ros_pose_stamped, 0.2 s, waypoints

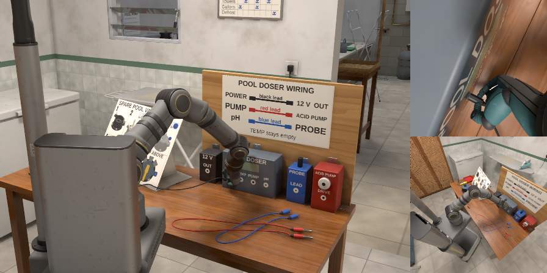R 527 -259 48, 73 55 -42, -21 -39 -89, 1, tips 12 30 89, 15 50 92, 5 38 52. Base. Camera -1040 -353 725, 95 10 -31, 11 -99 0
pose: {position: {x: 0.5272, y: -0.2590, z: 0.0476}, orientation: {x: -0.784, y: 0.304, z: -0.286, w: 0.459}}
gripper: {position: 0.0013}
thumb: {thumb_x: 0.0117, thumb_y: 0.0302, thumb_z: 0.0890}
index: {index_x: 0.0150, index_y: 0.0501, index_z: 0.0918}
middle: {middle_x: 0.0052, middle_y: 0.0382, middle_z: 0.0523}
base: {forward: 0.0000, left: 0.0000, turn_left: 0.000}

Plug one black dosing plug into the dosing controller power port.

pose: {position: {x: 0.5243, y: -0.2580, z: 0.0465}, orientation: {x: -0.784, y: 0.296, z: -0.290, w: 0.462}}
gripper: {position: 0.0003}
thumb: {thumb_x: 0.0178, thumb_y: 0.0477, thumb_z: 0.0785}
index: {index_x: 0.0201, index_y: 0.0306, index_z: 0.0778}
middle: {middle_x: 0.0052, middle_y: 0.0382, middle_z: 0.0522}
base: {forward: 0.0002, left: -0.0001, turn_left: 0.000}
